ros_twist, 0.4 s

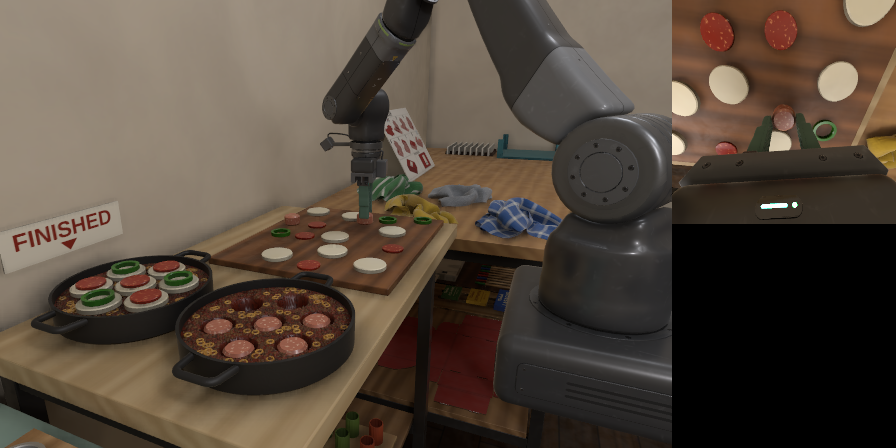R 495 -291 58, 0 0 -100, 22 -98 0, 34. Base. Camera 140 616 320, 41 -87 -29, -91 -42 -1

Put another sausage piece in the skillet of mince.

twist: {linear: {x: -0.021, y: 0.170, z: 0.072}, angular: {x: 0.00, y: 0.00, z: 0.00}}
gripper: {position: 0.033}
cmd_vel: {linear: {x: 0.000, y: 0.000}, angular: {z: 0.000}}
